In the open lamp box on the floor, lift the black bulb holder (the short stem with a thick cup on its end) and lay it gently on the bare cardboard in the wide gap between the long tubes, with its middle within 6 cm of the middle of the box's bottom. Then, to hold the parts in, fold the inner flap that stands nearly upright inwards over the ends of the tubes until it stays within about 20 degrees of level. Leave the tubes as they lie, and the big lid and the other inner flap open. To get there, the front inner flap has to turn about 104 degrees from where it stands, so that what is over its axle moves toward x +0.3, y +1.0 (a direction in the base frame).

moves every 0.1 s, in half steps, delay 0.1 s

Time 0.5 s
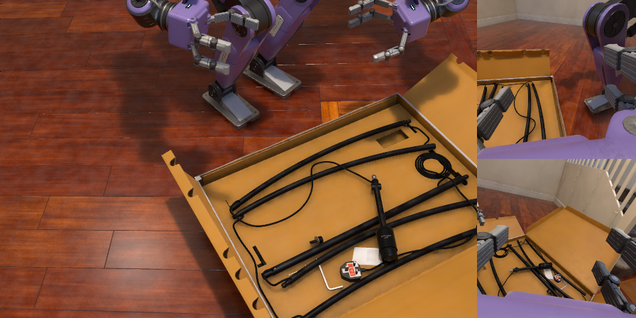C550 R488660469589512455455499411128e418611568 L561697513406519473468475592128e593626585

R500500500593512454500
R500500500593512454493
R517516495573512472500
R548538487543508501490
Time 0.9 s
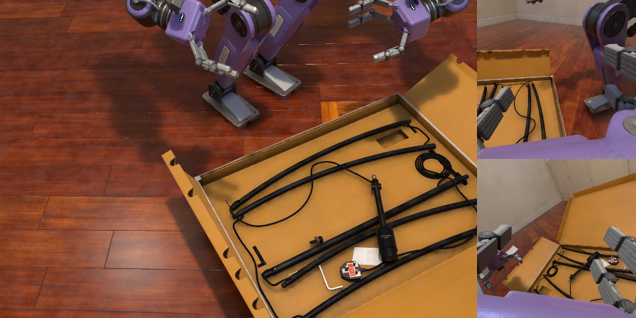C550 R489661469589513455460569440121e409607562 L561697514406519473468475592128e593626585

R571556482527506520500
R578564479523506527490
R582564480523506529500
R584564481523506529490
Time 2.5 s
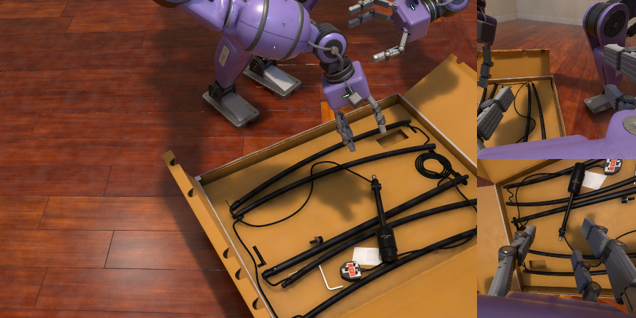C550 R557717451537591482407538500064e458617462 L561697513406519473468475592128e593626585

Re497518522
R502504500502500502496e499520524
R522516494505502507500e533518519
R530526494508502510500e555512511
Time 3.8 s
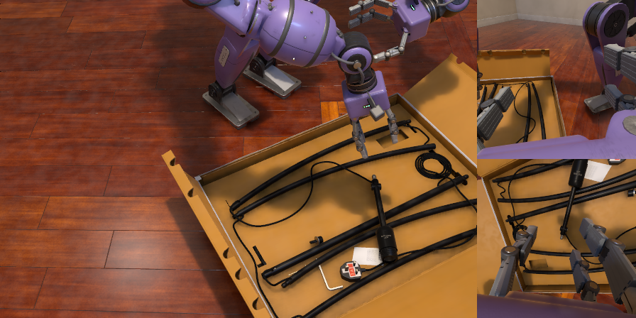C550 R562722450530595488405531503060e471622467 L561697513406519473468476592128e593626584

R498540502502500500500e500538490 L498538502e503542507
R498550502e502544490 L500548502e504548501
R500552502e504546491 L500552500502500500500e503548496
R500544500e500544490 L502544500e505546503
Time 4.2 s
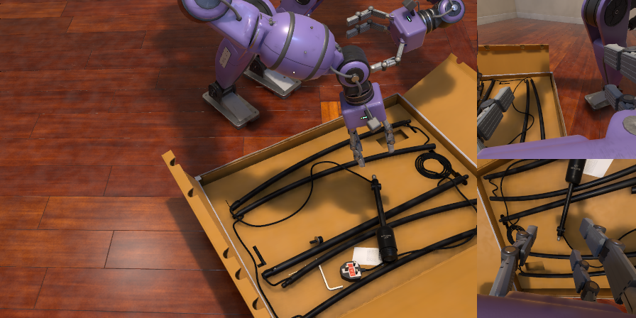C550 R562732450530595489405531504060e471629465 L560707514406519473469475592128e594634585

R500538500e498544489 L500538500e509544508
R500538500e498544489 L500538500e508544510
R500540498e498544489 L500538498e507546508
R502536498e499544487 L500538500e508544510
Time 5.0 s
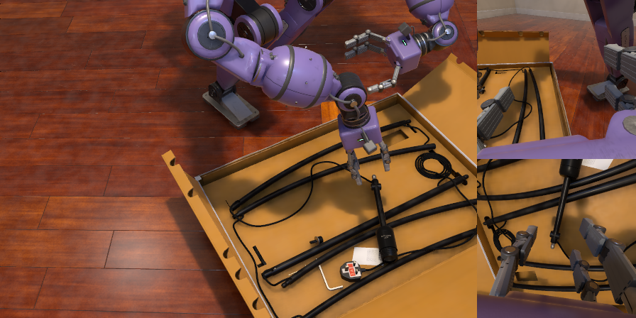C550 R562749450530595489405531504060e470649460 L561725514406519473469474591128e597653587

R500528498e495538485 L500528500e511540517
R502514498498500500500e497524485 L502516500e509526514
hold
L500498498
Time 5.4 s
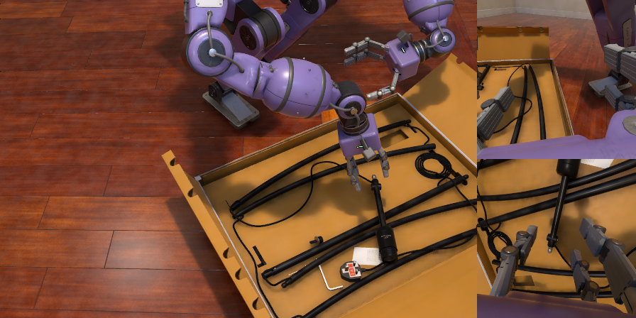C550 R563754450530595488405531503060e469656457 L561729514406519473469475592128e599662590

hold
hold
hold
R507522497500500500496e511514517
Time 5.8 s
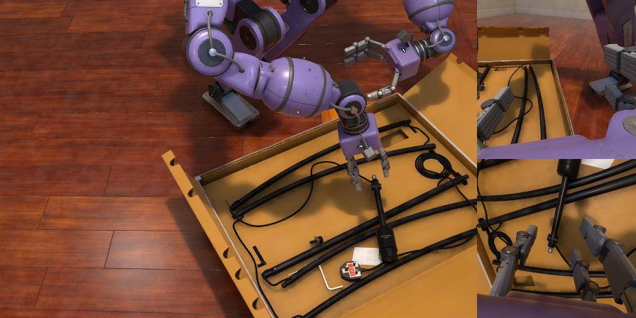C550 R563754450530595488405531503060e469656457 L561729513406519473469475592128e599662590

R515546495500500500488e526528534
R522570494e543536550
R524576493e552540562
R515552497e535534558
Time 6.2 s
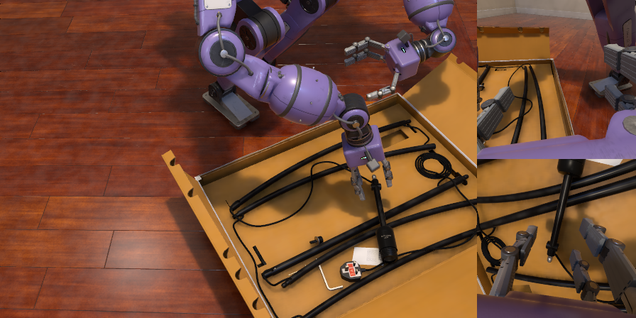C550 R566765448530595489405531503057e475661463 L561729513406519473469475592128e599662590

R504518501e509526547
Re496520540
Re498518540
R500510500e507516536
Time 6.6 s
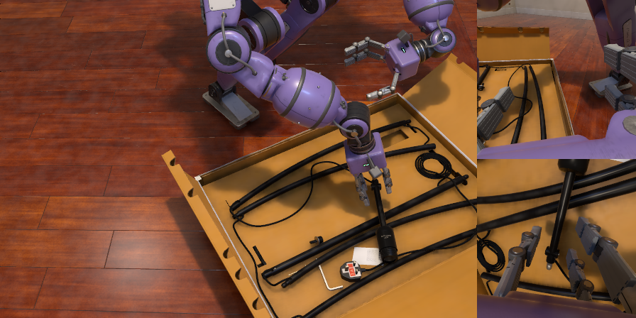C550 R568769448530595488405531503048e479667474 L561729514406519473469475592128e599662590

R507534497e532510523
R513552497500500500497e552502513
R513546495500500500497e553498509
R509532498e539500510
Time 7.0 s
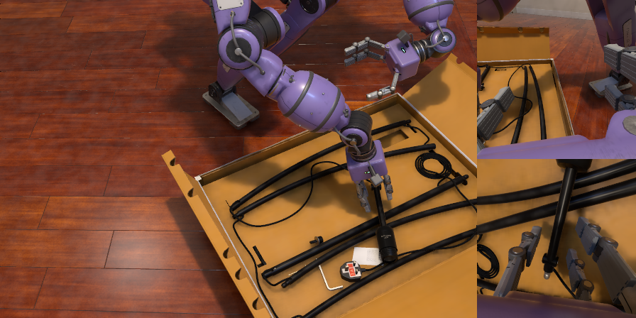C550 R570777448530595489405531503048e486669479 L561729513406519473469475592128e599662590

R504516499e519502508
Re505500505
hold
R498500500500500500460
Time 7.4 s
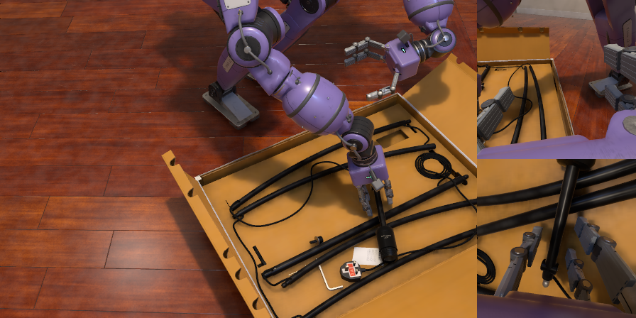C550 R570780447530595488405531503045e491669480 L561729514406519473469475592128e599662590

R500500500500500500460
R500500500500500500463
hold
hold
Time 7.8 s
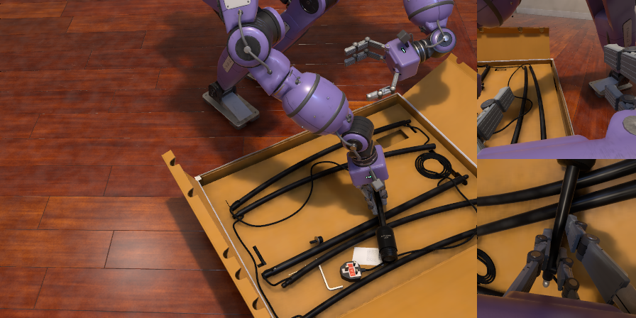C550 R570780447530595488405531503015e491669480 L561729514406519473469475592128e599662590

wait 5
R500478502
R498456502500502500500
R496436501500508500500
R493432503500514500500
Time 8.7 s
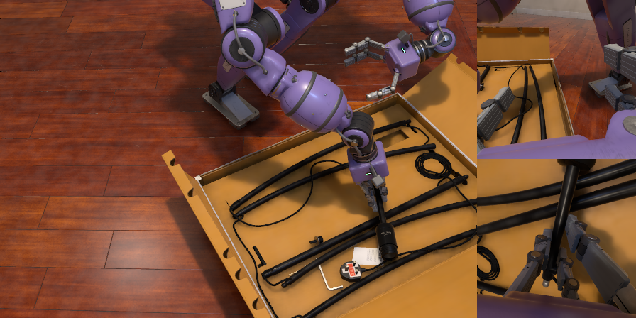C550 R570775447530595488405531504015e486670480 L561729513406519473469475592128e599662590

R489452502500522500500
R489480504502530500500
R489498506502534502500
R489500506500534502500
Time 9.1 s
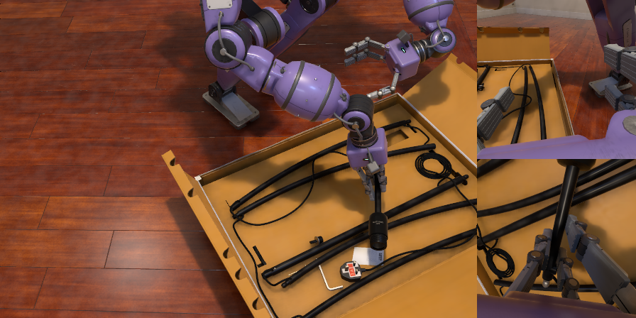C550 R568765448527595485407530520015e479671483 L561729513406519473469475592128e599662590

R489502506500534502500
R489502506500532502500
R489500504500532502500
R489500504502534502500
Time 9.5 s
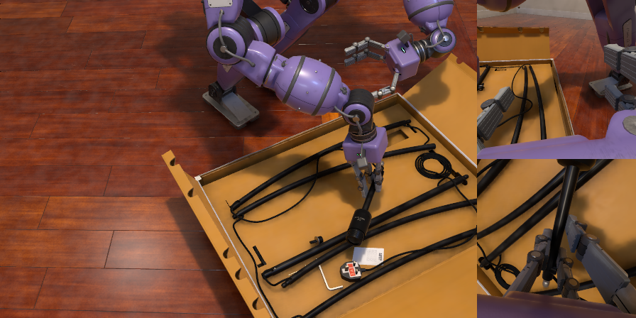C550 R565766449521595479415529543015e480673490 L561729513406519473469475592128e599662590

R489502506502534502500
R487502505500534502500
R486500507500534502500
R489500506502532502500
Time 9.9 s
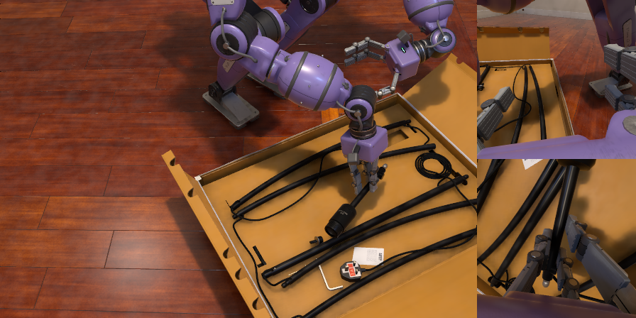C550 R562766451514596476429527565015e482674496 L561729513406519473469475592128e599662590

R489500504502532502500
R489502504500534502500
R489508506499532504500
R491516506502530502500
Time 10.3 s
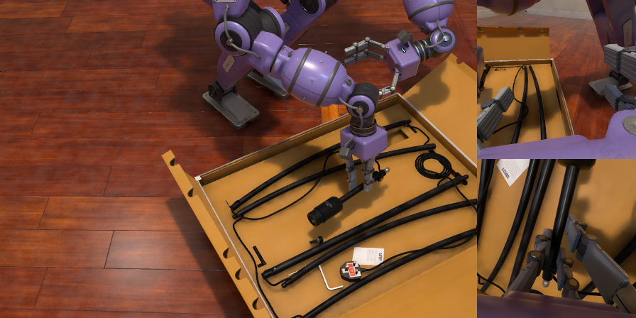C550 R560766452507596474447525581015e485675501 L561729514406519473469475592128e599662590

R493532505502522502500
R495542503500510502500
R498530502
R500508500
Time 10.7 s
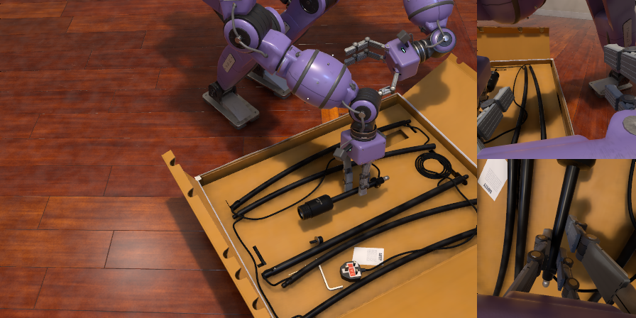C550 R558773453501597474461524589015e490675502 L561729513406519473469475592128e599662590

hold
hold
R500518500500502502500
R500534498
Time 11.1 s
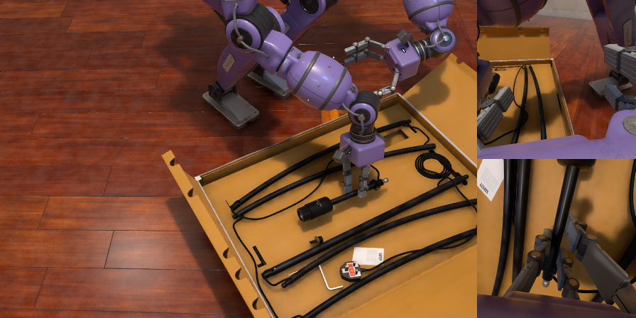C550 R558774453501597474461524589015e491674501 L561729514406519473469475592128e599662590

R500534498
R500524500500500500531
R500514502
hold
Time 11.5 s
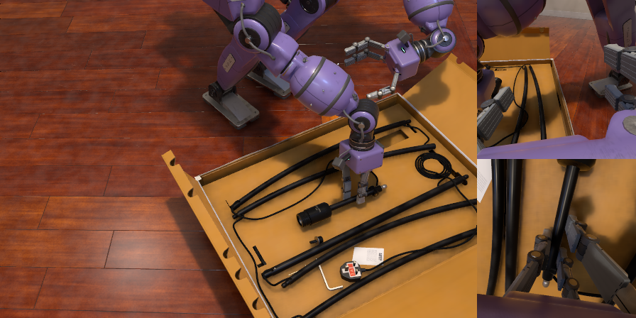C550 R558781452501597474461524589015e496673499 L561729513406519473469475592128e599662590

R500498500
hold
hold
hold
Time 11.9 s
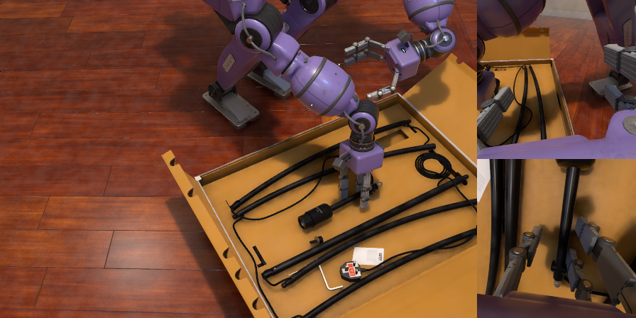C550 R558782452500597474461524589046e496673499 L561729514406519473469475592128e599662590

hold
R500478502
R499452506
R492428507e453512531
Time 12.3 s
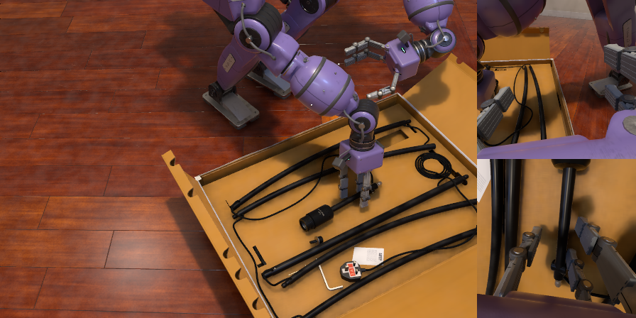C550 R558780453500597474461524589046e495674500 L561729513406519473469475592128e599662590

R481416504e444510533
R457420491
R431436477498500502500
R416452470497500504500
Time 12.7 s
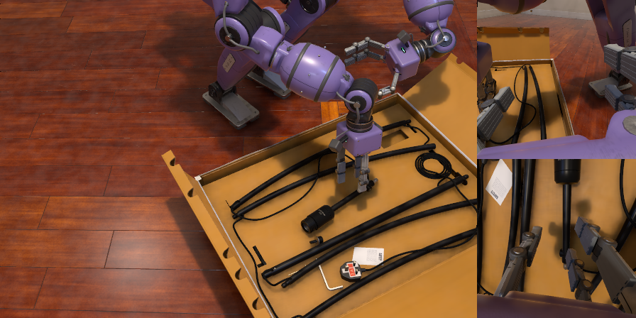C550 R553763453501597474461524589046e482676506 L561729513406519473469475592128e599662590

R410458469
R407460466497500504500
R407462464497500504500
R409464465497500504500
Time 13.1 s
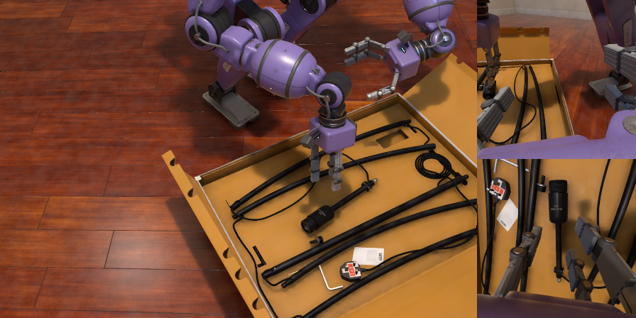C550 R534753447499596472461525589046e464675507 L561729513406519473469475592128e599662590

R407462464497500504500
R407462466e431482500
R409462467497500504500
R410462469
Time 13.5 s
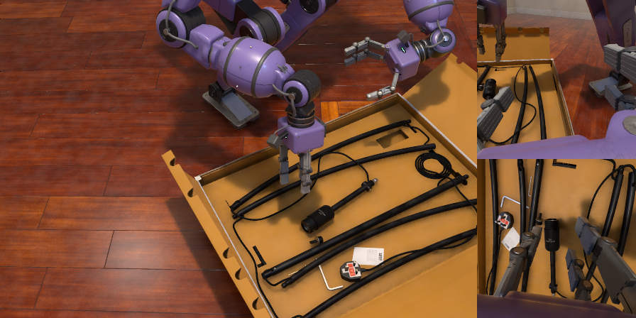C550 R514744440497596471460526588046e448671506 L561729513406519473469475592128e599662590

R409462467497500504500
R409464467
R411464467497500504500
R411462467e443464500
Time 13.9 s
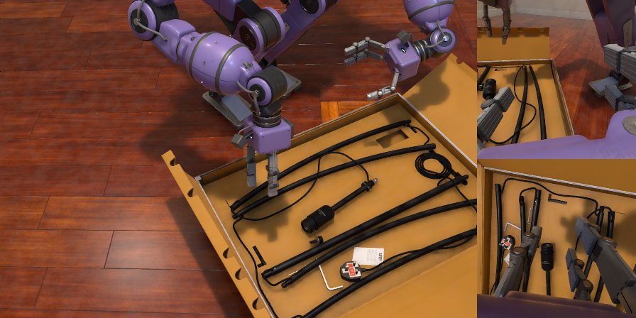C550 R494736433496595469460526588046e433665506 L561729513406519473469475592128e599662590

R409462467497500504500e445464501
R407466466e443460498
R408472462e446458495
R408476460498500502500 L500500500
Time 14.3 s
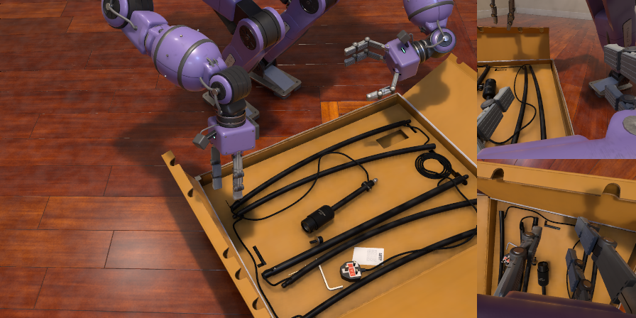C550 R473728426494595468459527587046e419656506 L561729513406519473469475592128e599662590

R408484460
R407492458
R409506457e473470490
R424532464
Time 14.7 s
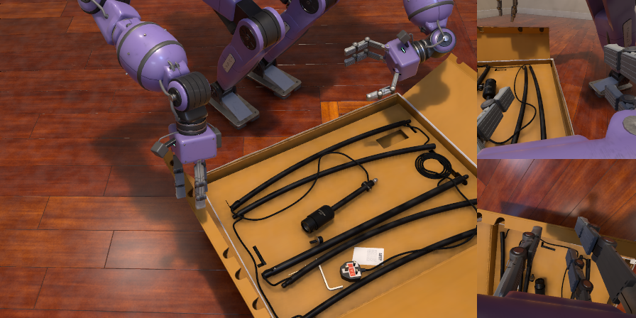C550 R453724417493594467459527587046e409647504 L561729513406519473469475592128e599662590

R444558474
R470564486
R491556496
R502532502
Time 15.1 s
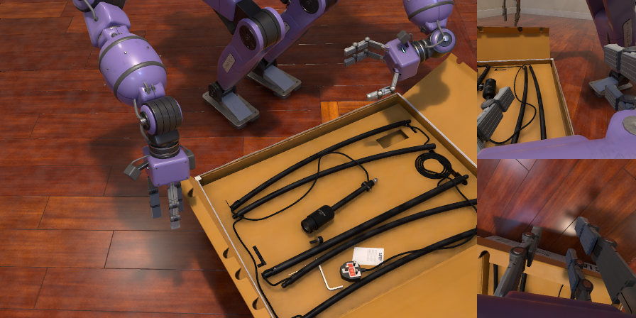C550 R440734411493594467459527587046e409646502 L561729513406519473469475592128e599662590

R502510502500500502500
hold
hold
R522500511500500498500
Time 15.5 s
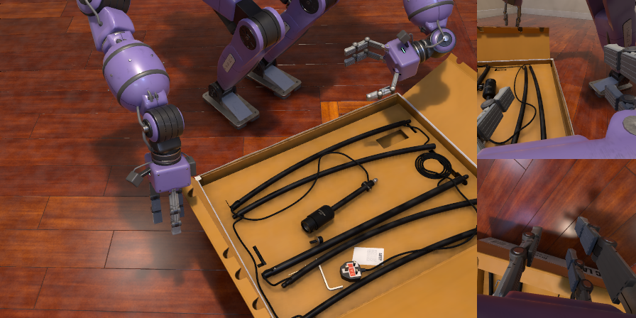C550 R440738411493594467459527587046e410648502 L561729513406519473469475592128e599662590

R545498522e515518517
R559496529499500496500
R569498533499500496500
R574502538499500496500
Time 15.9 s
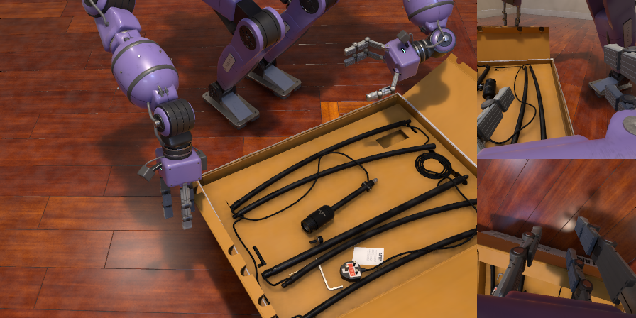C550 R448738415494594467459528587046e413650504 L561729513406519473469475592128e599662590

R574500538499500494500
R578510539500498492500e530528525
R581520541500498492500e537532526
R582530539500498492500e540532523
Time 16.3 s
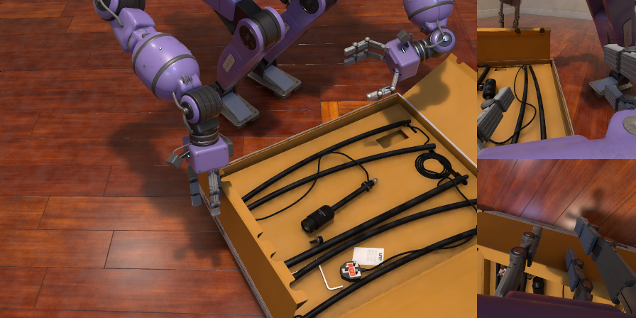C550 R465738423499594467460530586046e418655509 L561729513406519473469475592128e599662590

R578538537500496492500e541530519
R572550535502496492500e544530515
R565558532504498493500e547528512
R554562526
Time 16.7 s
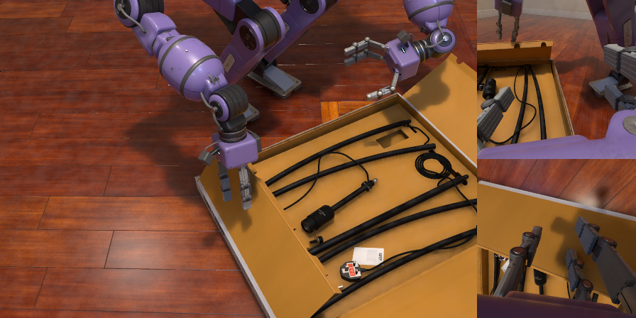C550 R482747431505594467460532586046e427662513 L561729513406519473469475592128e599662590

R543562521
R531560517500500498500
R522552513
R515542507
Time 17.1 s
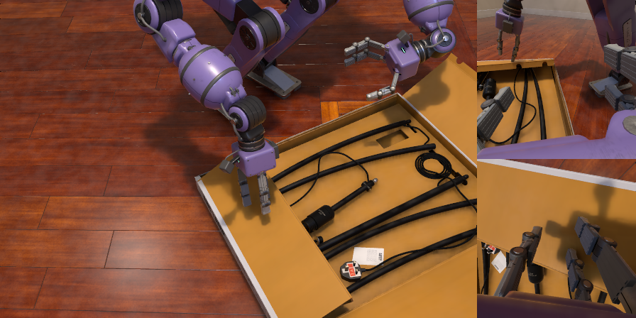C550 R492760436507594468460532586046e437667514 L561729513406519473469475592128e599662590

R511534506
R505518503
hold
hold
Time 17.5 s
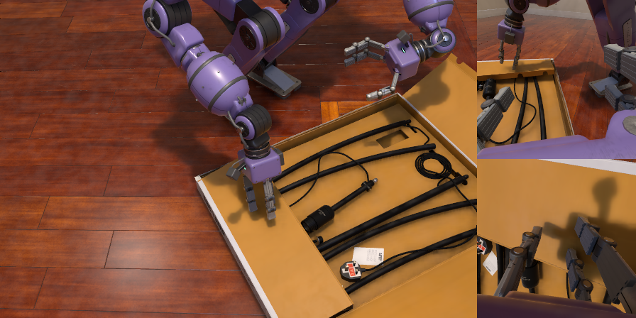C550 R495768437508594468460533586046e441669513 L561729513406519473469475592128e599662590

hold
R500500500
R500488502500500500506
R498468508
R496442511500500500517
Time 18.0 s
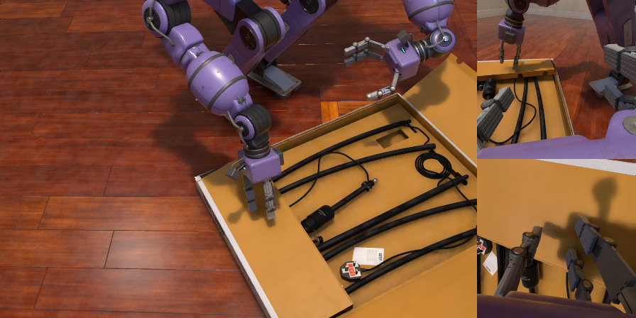C550 R494767437508594468460533586046e441669514 L561729513406519473469475592128e599662590

R496422518e468486528
R496410520500500500521e467484530
R496408522e468482526
R494418517500500500509e472482519
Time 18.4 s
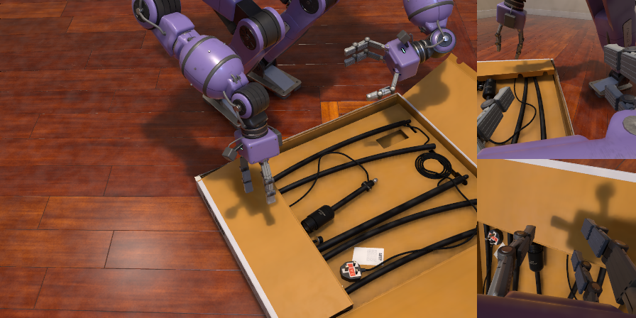C550 R494750441508594468460533586071e434666519 L561729513406519473469475592128e599662590

R497438514e479488512
R498460508e489494506
hold
R500498500
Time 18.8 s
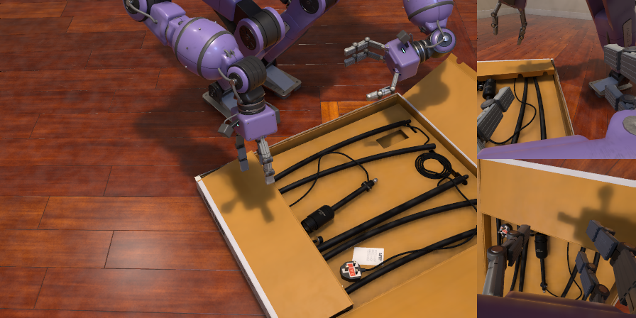C550 R493736444508594468460533586080e429663522 L561729513406519473469475592128e599662590

hold
hold
hold
hold
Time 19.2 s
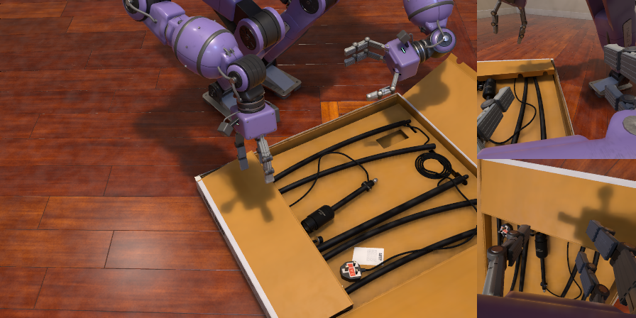C550 R493736444508594468460533586080e429663522 L561729513406519473469475592128e599662590

hold
hold
hold
hold
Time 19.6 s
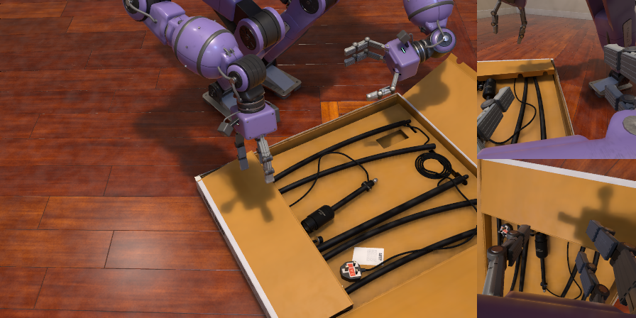C550 R493736444508594468460533586080e429663522 L561729513406519473469475592128e599662590

done
